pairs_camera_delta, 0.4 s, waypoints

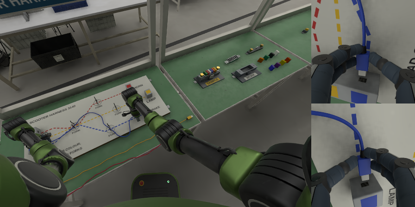R -143 84 948, -13 32 94, -46 -86 23, 11, tips 0 -15 144, 12 10 146, -12 16 146. L -685 249 842, -14 34 93, 41 87 -26, 11, tips 0 16 145, 12 -9 147, -12 -15 147. Base. Camera 901, 0 -54 -84

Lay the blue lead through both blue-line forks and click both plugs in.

R: position x=+3 y=+0 z=-1 rotation rx=-2.3 ry=+1.1 rz=-0.7 grip=-11 thumb thumb_x=+0 thumb_y=+19 thumb_z=-9 index index_x=+0 index_y=-16 index_z=-8 middle middle_x=+0 middle_y=-16 middle_z=-6 | L: position x=+0 y=+0 z=-2 rotation rx=-2.6 ry=+1.0 rz=-0.5 grip=-11 thumb thumb_x=+0 thumb_y=-20 thumb_z=-9 index index_x=+0 index_y=+18 index_z=-8 middle middle_x=+0 middle_y=+17 middle_z=-7 | base forward=+0 left=+0 turn_left=+0.0
